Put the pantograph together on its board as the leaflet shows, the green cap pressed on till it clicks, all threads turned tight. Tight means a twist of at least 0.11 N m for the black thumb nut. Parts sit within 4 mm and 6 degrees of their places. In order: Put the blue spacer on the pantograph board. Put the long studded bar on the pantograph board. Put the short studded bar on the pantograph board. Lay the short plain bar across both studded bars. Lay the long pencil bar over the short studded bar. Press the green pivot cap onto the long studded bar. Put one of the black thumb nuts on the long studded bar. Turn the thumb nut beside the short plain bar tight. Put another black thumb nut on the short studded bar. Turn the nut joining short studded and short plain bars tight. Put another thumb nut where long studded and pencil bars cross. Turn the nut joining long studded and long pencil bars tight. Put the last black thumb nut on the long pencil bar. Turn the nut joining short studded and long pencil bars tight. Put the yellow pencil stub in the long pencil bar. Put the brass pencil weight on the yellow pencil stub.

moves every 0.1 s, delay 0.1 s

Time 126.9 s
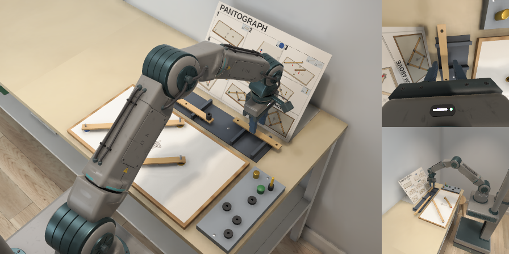C549 R550751463500600499433499426038e490650416

hold
R500500500
R500500500
R500507500
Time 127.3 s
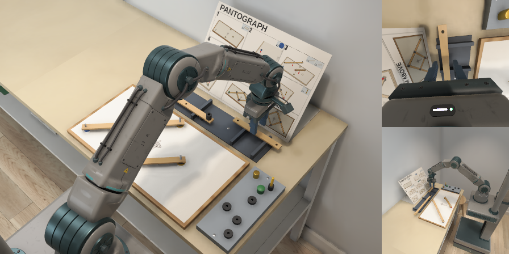C549 R551751463501600500432500426038e490650416

R500514499
R500516499
R500513500
R500509500
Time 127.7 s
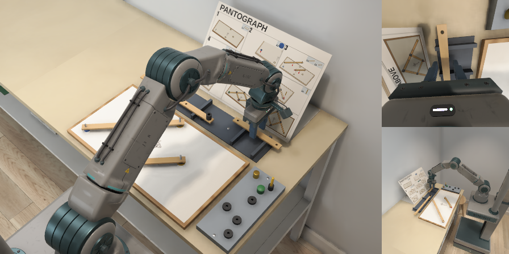C549 R551757463501600500432500426038e491652417

R500505500
R500502499
hold
R500500500
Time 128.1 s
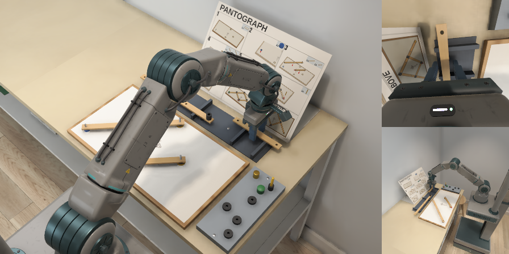C549 R551759463501600500432500426038e491654418

R500500500500500500471
hold
hold
hold
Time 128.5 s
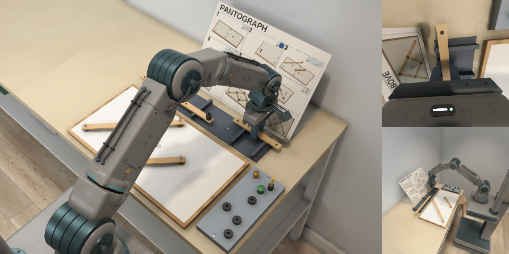C549 R551759463501600500432500426019e491654418

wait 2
R500487500
R498476500
R490473499500502500500
R480477499500505500500
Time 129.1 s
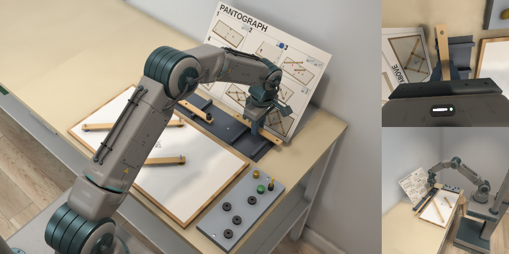C549 R550752463501600500432500427019e490651417

R466483498500508500500
R454490497500510501500
R449496496499512501500
R449499496499512500500
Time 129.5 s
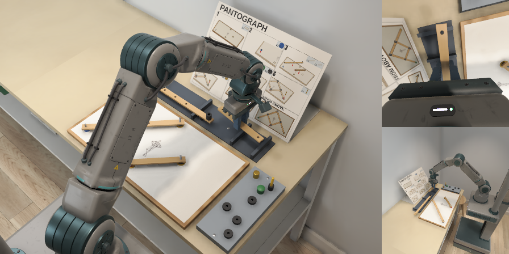C549 R534746462500600500423500436019e480640414

R448499496500512500500
R448499496500512500500
R448500496500512500500
R448500496500512501500
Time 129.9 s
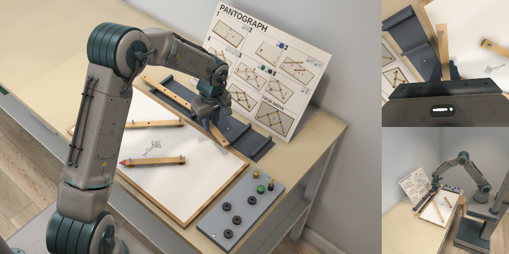C549 R511746460501600500413501452019e465632412

R448499496500512501500
R449499496499512500500
R448500496499512500500
R448500496500512500500
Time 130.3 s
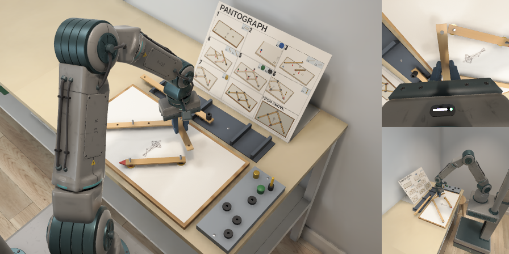C549 R488746458501600500405501469019e451626409

R448500495500512500500
R448500496500512500500
R451502497500512500500
R456504496500511501500
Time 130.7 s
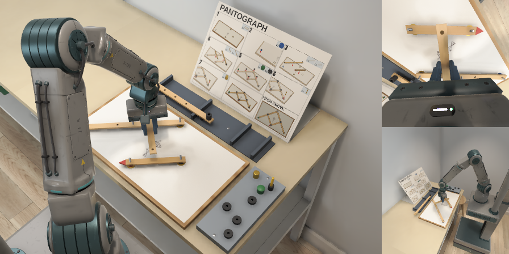C549 R466746456501600500401501487019e438622405

R468506497500508501500
R480507499500504500500
R491506499
hold
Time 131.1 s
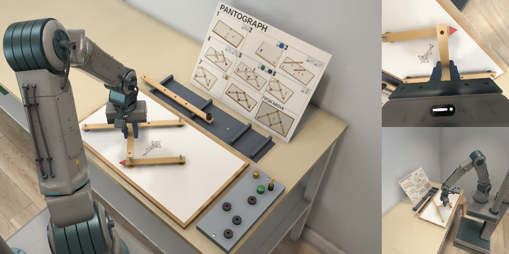C549 R453749455501600500400501497019e431622403

hold
hold
R500500500500501500500
R500502500
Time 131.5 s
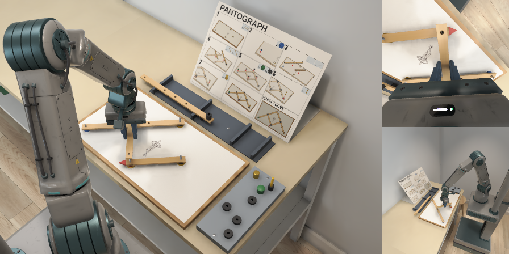C549 R453749455501600500400501497019e431622404

R501504500
R501505500
R500506500
R500506500
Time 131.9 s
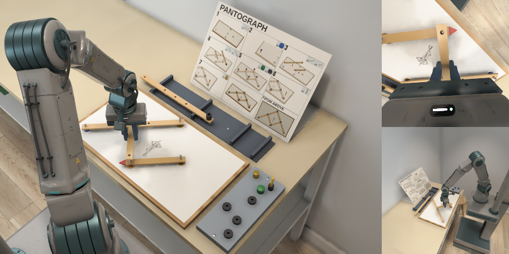C549 R453751455501600500400501497019e431623405

R500506500
R500505499
R500505499
R500507500
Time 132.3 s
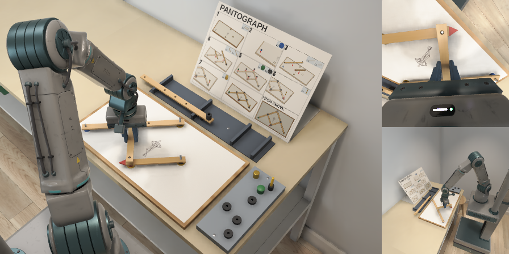C549 R453753455501600501400501497019e431624406

R501506501
R501505500
R500505499
R500506499
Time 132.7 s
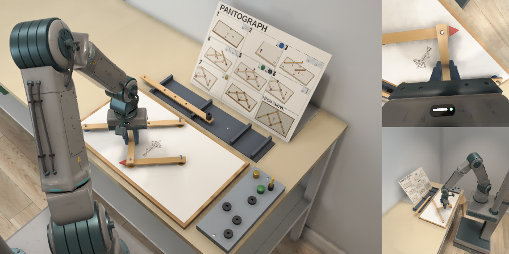C549 R453756455501600500400501497019e431626408

R500505500
hold
R500500500
hold
hold
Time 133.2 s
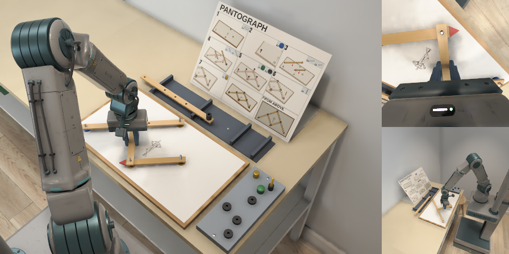C549 R453757455501600500400501497019e431626409

hold
hold
hold
R500500500500500500510
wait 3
R500498500
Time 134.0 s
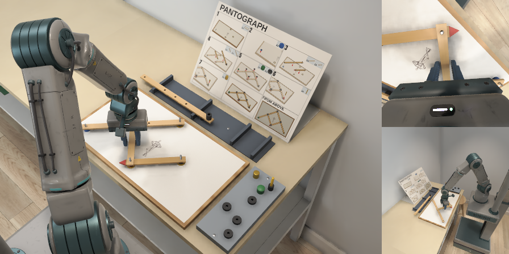C549 R453757455501600500400501497029e431626409

R500488501
R502479504500499500500
R505477514500494500500
R510480526500490500503
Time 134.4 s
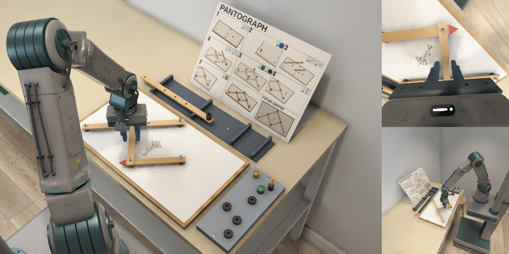C549 R454751456501600500400501496029e431624406

R514488537500486500500
R517494543500483500500
R518498547500482500500
R518500547500482500500
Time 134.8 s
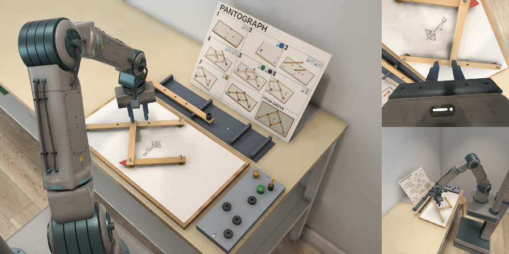C549 R460746473501600500404501473032e434628411

R517500547500482500500
R518500547500482500504
R518500547501482500500
R518501546501482501500
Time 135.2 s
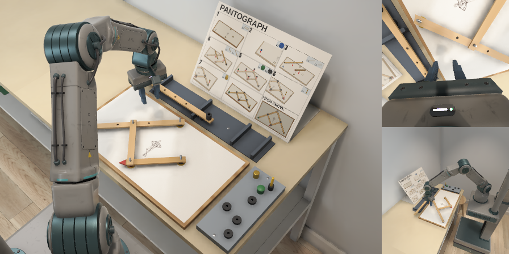C549 R468746494501600499415501448036e440639423

R517504544501483500500
R515507540501485500500
R510511528500489500500
R506513515501494500500
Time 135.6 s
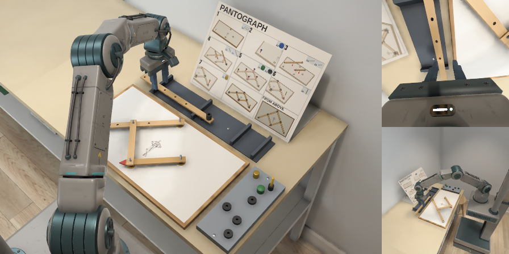C549 R474748512501600499430500429036e448654434

R502508506501498500500
hold
hold
hold
R500508500
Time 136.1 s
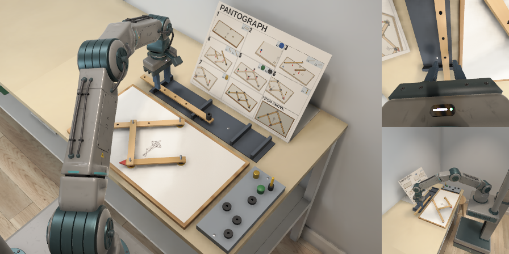C549 R475751514501600500432500427036e450659437

R500515500
R501517499
R501513499
R500508500
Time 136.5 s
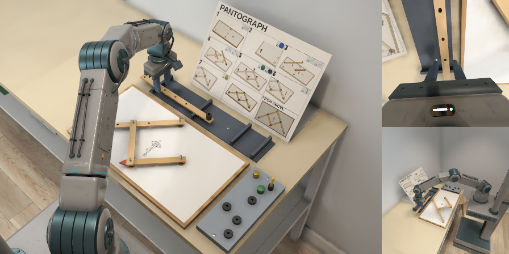C549 R475756514501600500432500427036e450661438

R500505500
hold
hold
R500500500500500500473
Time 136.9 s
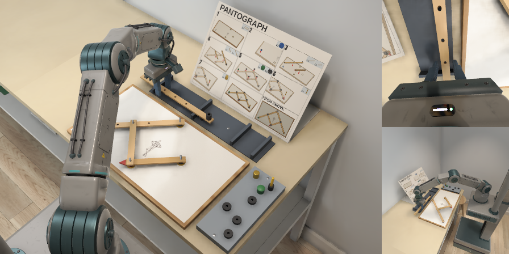C549 R475759514501600500432501427036e450663439

hold
hold
hold
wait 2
R500487500
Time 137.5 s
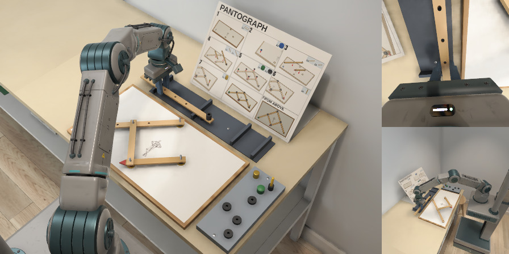C549 R475759515501600500432501427019e450663439

R501474499
R502470492500503500500
R504475482500507500500
R507482468500512500500
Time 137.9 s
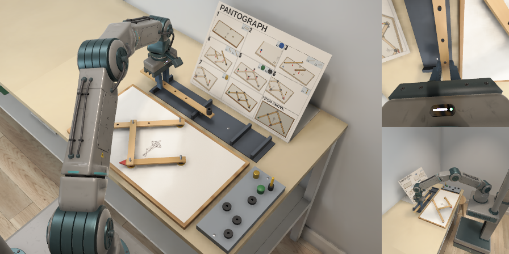C549 R476750513501600500431501428019e449657436

R510489456500516500500
R512494450499518500500
R513498449499519500500
R513500448499519500500
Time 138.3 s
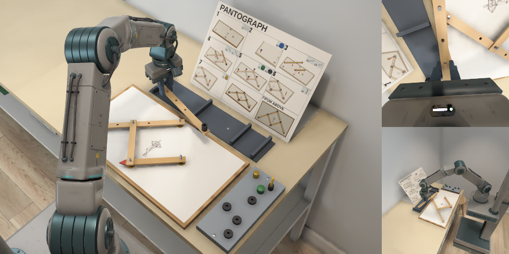C549 R480745496501600500416501445019e448642426

R513500448499519500500
R513499449500518500500
R513500449500518500500
R512502451499518500500
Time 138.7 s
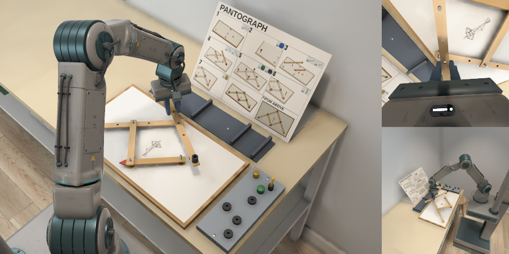C549 R486745474500600500404501471019e448631416

R511505455499517500500
R508508468499512500500
R505510481499507500500
R503508492
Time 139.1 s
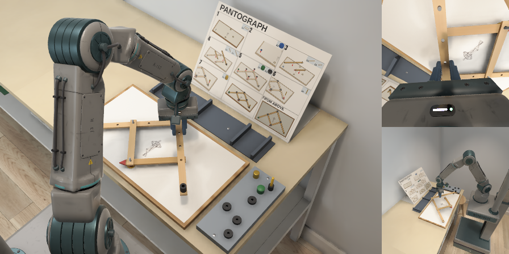C549 R490747455500600500400500494019e449626409

hold
hold
hold
R500501500
R500503500
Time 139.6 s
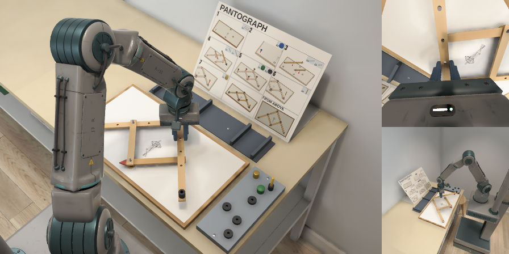C549 R491749453500600499400500497019e449626410

R500505500
R500505500
R500505500
R500506500
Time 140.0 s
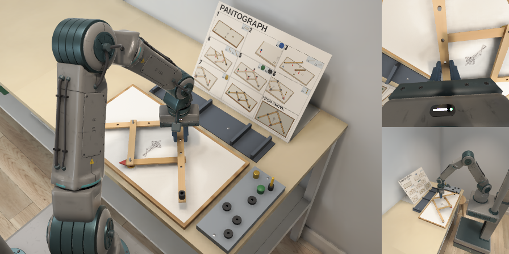C549 R491751453500600499400500497019e450627411

R500506499
R500506499
R500505500
R500505500
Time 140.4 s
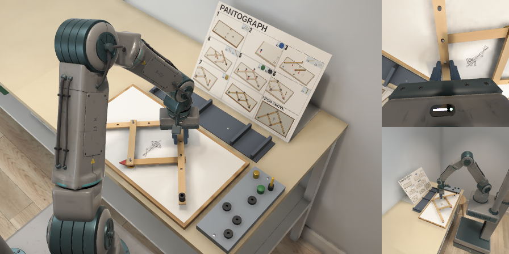C549 R491754453500600499400500497019e451628412

R500505500
R500506500
R500506500
R500505500
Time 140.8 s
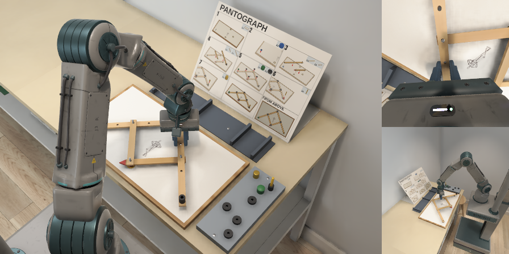C549 R491756453500600500400500497019e451630413

hold
R500500500
hold
hold
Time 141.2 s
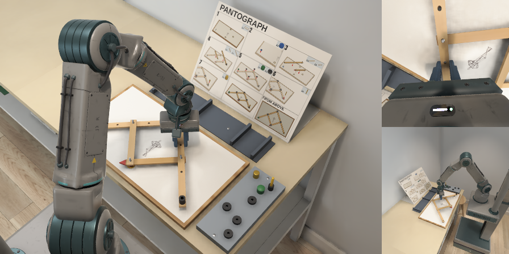C549 R491757453500600499400500497019e451630414

hold
hold
hold
R500500500500500500510
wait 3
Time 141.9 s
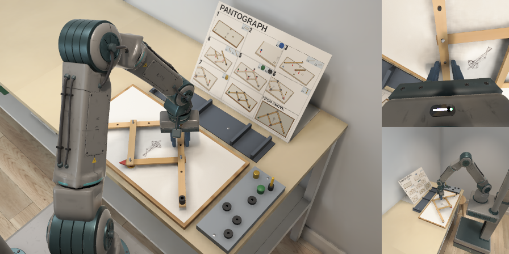C549 R491757453500600500400500497029e451630414

R500493500
R500480500
R501470499501499500500
R504468497501496500500
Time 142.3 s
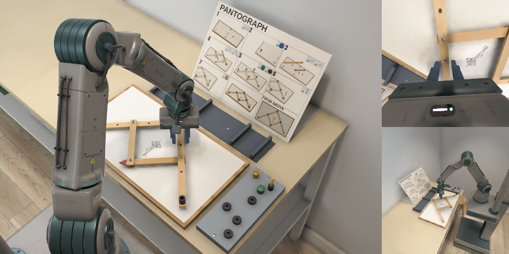C549 R491751453500600500400500496029e450628412

R514473490500489500500
R527480480499478500500
R538488472500468500503
R544495467500462500500
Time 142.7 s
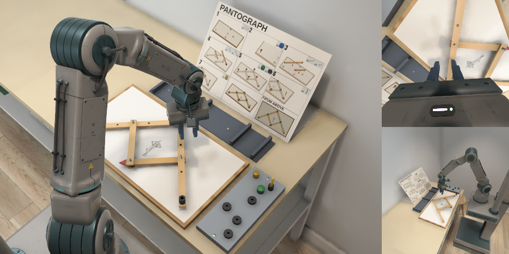C549 R499741447500600500404500472031e452622403

R547499464500460500500
R548500464500460500500
R548500464500459500503
R547500464500459500500
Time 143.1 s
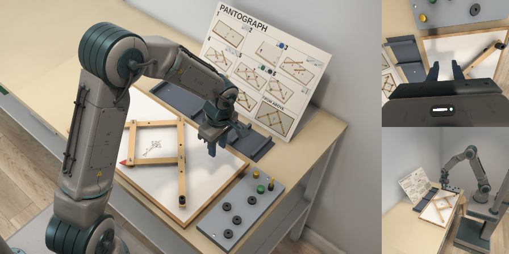C549 R520740432500600500436500423035e466621395

R547501464500460500500
R546503465500461500500
R541508469499465499500
R531515476499473499500
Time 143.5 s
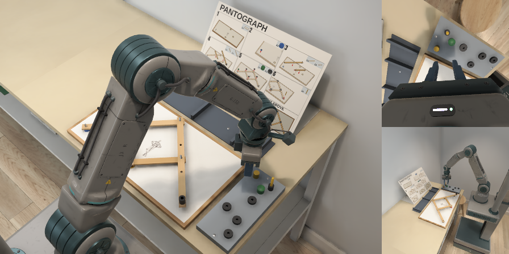C549 R540741416500600500490500400035e481623388

R520520485500482500500
R509521493
R503517498500498499500
R499508500
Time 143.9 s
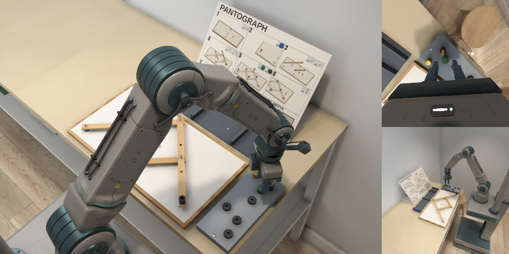C549 R548749411500600499512500401035e491628386

R499502500
hold
hold
R500507500
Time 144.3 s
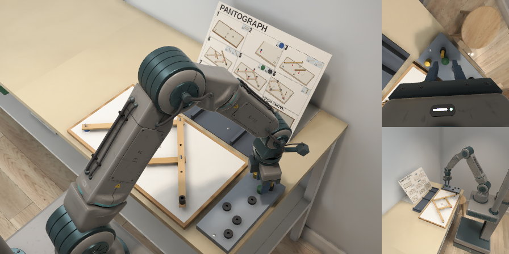C549 R548751411501600499513499401035e491628387

R500514500
R501516500
R500513500
R500508499
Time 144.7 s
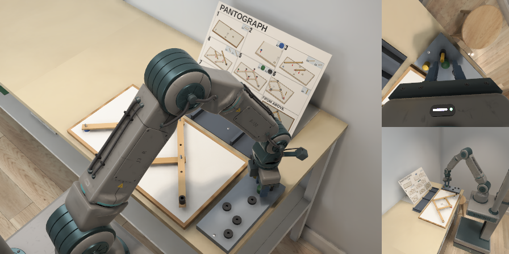C549 R548756411500600499513499401035e494631388

R500505499
hold
hold
R500500500500500500475
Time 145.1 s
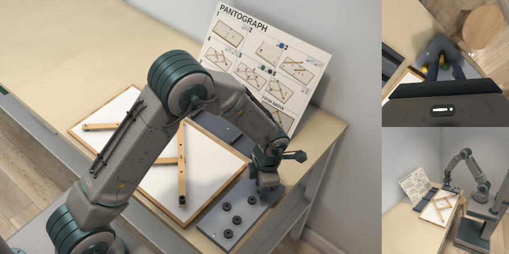C549 R548758411501600499513499401035e495632389

hold
hold
hold
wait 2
R500485500
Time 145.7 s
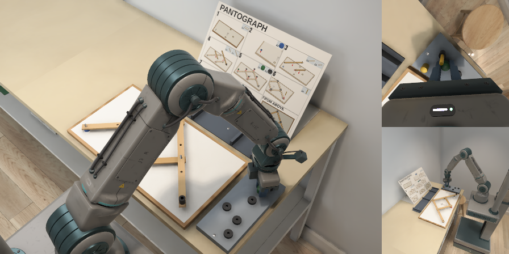C549 R548758411501600499513499401021e495632389

R500471501
R498465501
R493467503500499501500
R480474510500497501500
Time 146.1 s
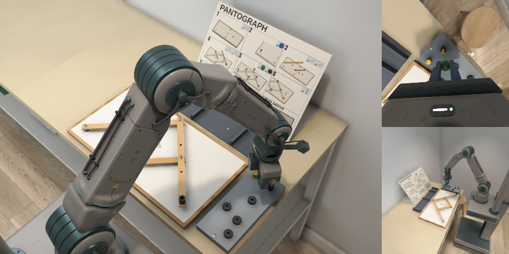C549 R547746411501600500513499401021e490627386

R465482517500495500500
R451490524500492500500
R443495527500491500500
R440499528500491500500
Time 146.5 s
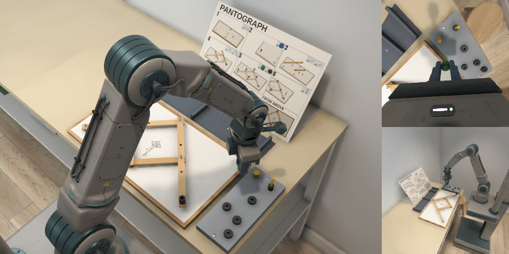C549 R530739419500600500522500402021e479620384

R440500528500491500500
R440500529500491501500
R440500529500491501500
R440500529500491500500
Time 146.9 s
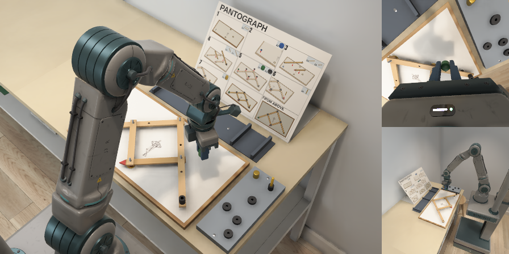C549 R504739431501600500535500406021e466616385

R440500529500491500500
R439500528500491501500
R440500528500491501500
R440500529500490501500
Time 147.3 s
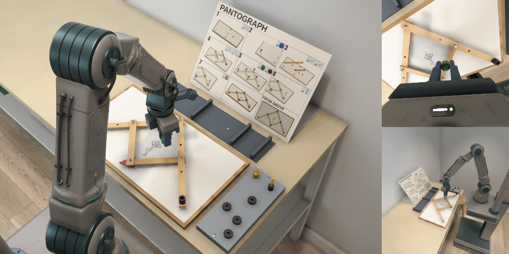C549 R477739444501600500548499412021e456615388

R440500529500490500500
R440500528500491500500
R439499529501491501500
R440500529500491501500
